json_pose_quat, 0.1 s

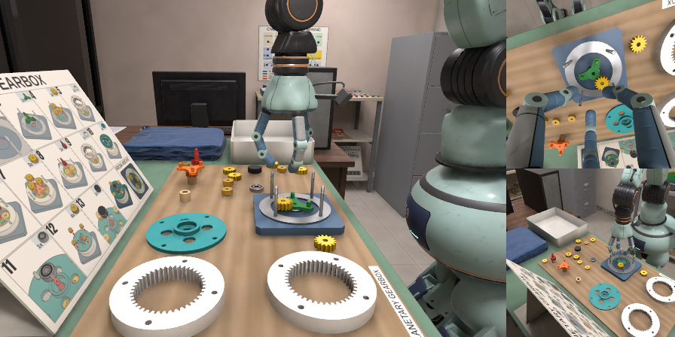R 333 149 116, 0 0 -100, 54 84 0, 41, tips 0 -29 146, 25 15 146, -25 14 146. Base. Camera 286 726 288, 18 -93 -31, -98 -19 1
{"arm": {"position": [0.333, 0.149, 0.116], "rotation": [0.002, -0.284, -0.959, 0.000], "gripper": 0.041, "thumb": [0.000, -0.029, 0.146], "index": [0.025, 0.015, 0.146], "middle": [-0.025, 0.014, 0.146]}, "base": [0.000, 0.000, 0.000]}

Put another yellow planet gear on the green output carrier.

{"arm": {"position": [0.329, 0.098, 0.118], "rotation": [0.002, -0.311, -0.950, 0.000], "gripper": 0.042, "index": [0.025, 0.014, 0.146], "middle": [-0.025, 0.015, 0.146]}}
